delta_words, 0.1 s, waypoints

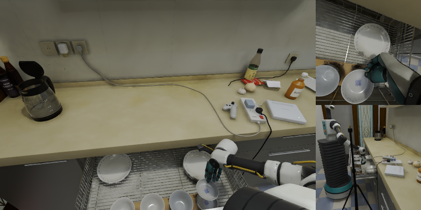R 258 767 378, -22 81 -55, 20 58 79, 0, tips 14 43 124, 22 55 125, 3 54 125, -12 47 120, -28 51 109. Base. Head -38 37. Camera 1487, 1 62 79, 100 -1 0

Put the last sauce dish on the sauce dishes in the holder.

R right 23 down 16 away 3 tipaway 1 tipright 2t504527486i498483492m502491495r500498499l500500500 B500499500 E503500
